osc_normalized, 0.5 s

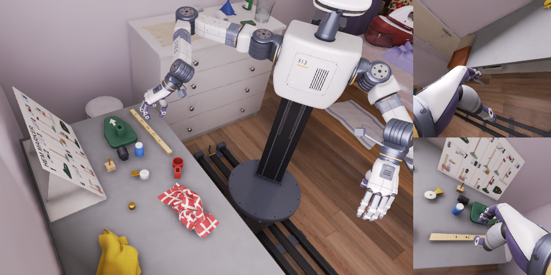R 429 -523 139, -1 -1 -100, 60 -80 0, 35, tips 15 22 124, 24 72 125, 6 72 126, -10 40 66, -21 39 60. L 570 256 244, 0 0 -100, -100 0 0, 96, tips 15 12 123, 21 -106 124, 4 -106 125, -13 -107 122, -28 -104 102. Base. Camera 1274 -51 991, -68 -20 -70, -37 92 10

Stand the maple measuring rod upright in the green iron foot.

[-0.129, -0.203, -0.417, 0.018, 0.006, 0.531, 0.27, 0.000, 0.000, 0.000, 0.000, 0.000, 0.000, 0.000, 0.000, 0.000, 0.000, 0.000, 0.000, 0.000, 0.000, 0.000, 0.000, 0.000, 0.000, 0.000, 0.000, 0.000, -1.00, 0.000, 0.000, 0.000, 0.000, 0.000, 0.000, 0.000, 0.000, 0.000, 0.000, 0.000, 0.000, 0.000, 0.000, 0.000, 0.000, 0.000, 0.000]
